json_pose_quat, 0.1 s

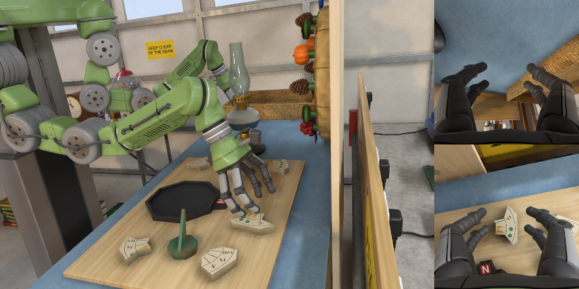R 712 -142 84, 45 -4 -89, -11 -99 0, 67, tips 18 -42 147, 18 41 146, -18 41 146, -18 -41 146. L 431 523 125, 31 29 -90, -55 83 8, 68, tips 18 42 147, 18 -42 146, -18 -42 146, -18 42 146. Base. Camera 938 -742 446, -42 84 -34, 91 40 -12
{"right": {"position": [0.712, -0.142, 0.084], "rotation": [0.010, 0.971, -0.053, 0.234], "gripper": 0.067, "thumb": [0.018, -0.042, 0.147], "index": [0.018, 0.041, 0.146], "middle": [-0.018, 0.041, 0.146], "ring": [-0.018, -0.041, 0.146]}, "left": {"position": [0.431, 0.523, 0.125], "rotation": [0.195, -0.274, 0.936, 0.100], "gripper": 0.068, "thumb": [0.018, 0.042, 0.147], "index": [0.018, -0.042, 0.146], "middle": [-0.018, -0.042, 0.146], "ring": [-0.018, 0.042, 0.146]}, "base": [0.000, 0.000, 0.000]}

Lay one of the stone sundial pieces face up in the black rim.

{"right": {"position": [0.712, -0.141, 0.080], "gripper": 0.068, "index": [0.018, 0.042, 0.146], "middle": [-0.018, 0.042, 0.146], "ring": [-0.018, -0.042, 0.146]}, "left": {"position": [0.431, 0.523, 0.124], "index": [0.018, -0.042, 0.147], "middle": [-0.018, -0.042, 0.147], "ring": [-0.018, 0.042, 0.147]}}
